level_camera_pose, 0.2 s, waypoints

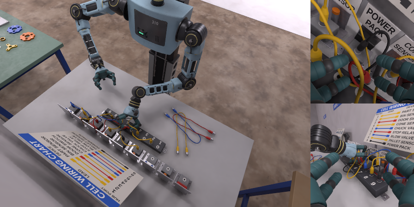R -236 775 626, 44 -9 -89, -90 0 -44, 70, tips 19 -43 129, 19 43 129, -19 43 129, -19 -43 129. L -110 862 377, -29 53 -79, -90 -43 5, 34, tips 19 25 110, 19 -25 110, -19 -25 110, -19 26 110. Base. Camera 930, 5 84 54, 100 -6 0
R441694406544491411410500456070t500500500i500500500m500500500r500500500 L473716344471553421410457505034t500500500i500500500m500500500r500500500 B500500500

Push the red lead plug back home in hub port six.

Rt500500499i500499500 L473717343471553421410457505034r500499499
